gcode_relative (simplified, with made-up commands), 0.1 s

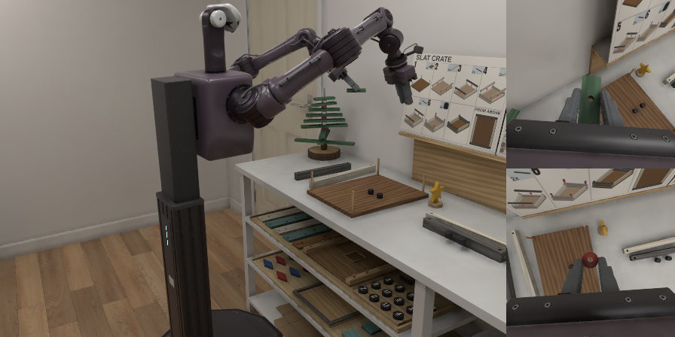R 605 -329 385, 33 -6 -94, -17 -98 0, 22. L 679 -1 388, 54 -45 -71, -64 -77 0, 29. Base. Camera -643 -1431 668, 48 82 -30, 86 -51 -4

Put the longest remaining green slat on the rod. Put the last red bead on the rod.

T1 G91 G1 X0.3 Y0.6 Z0.0 A-0.1 B0.0 C0.0 S0.0
T2 G91 G1 X0.3 Y0.6 Z-0.1 A0.0 B0.0 C0.0 S0.3
M100 (base) 1.6 13.0 2.2
